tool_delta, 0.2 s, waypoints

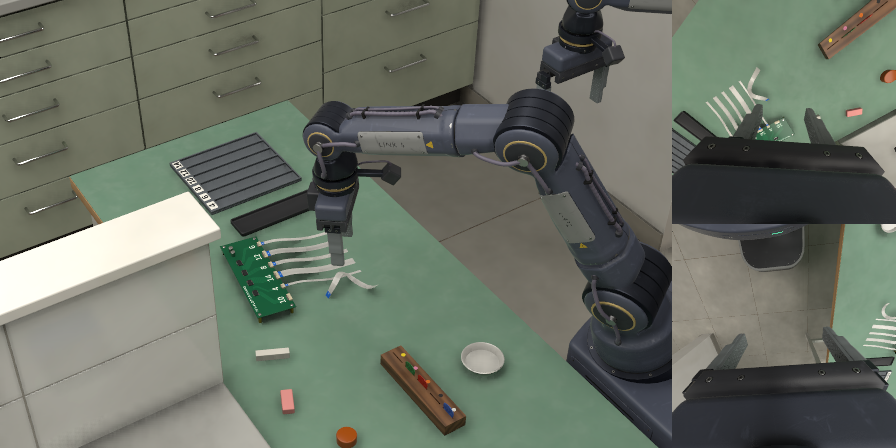R 384 1063 1571, 0 100 0, -85 0 -53, 110. L 1 1181 1355, 7 100 0, -19 2 -98, 60. Camera 1347, 0 64 77, 100 1 0

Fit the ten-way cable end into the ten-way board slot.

R500500500 L472499528502501473500
